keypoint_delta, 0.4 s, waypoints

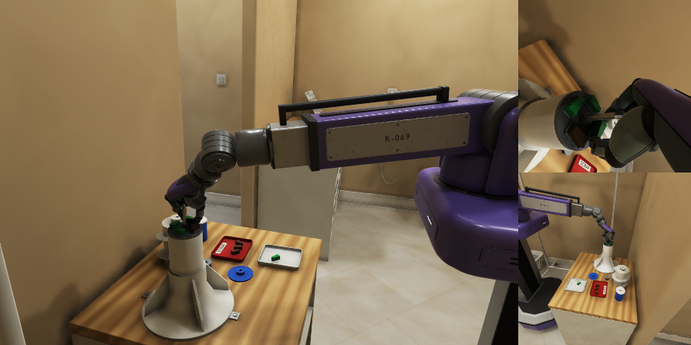R -161 344 709, 12 92 38, -95 0 30, 6, tips 15 29 122, 16 65 123, 7 33 73, -8 29 66, -17 31 59. Camera 584, 1 30 95, 100 -2 0

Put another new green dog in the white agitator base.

R500504500495500502506500498t500507498i501493499m500500500r500500498l501500501
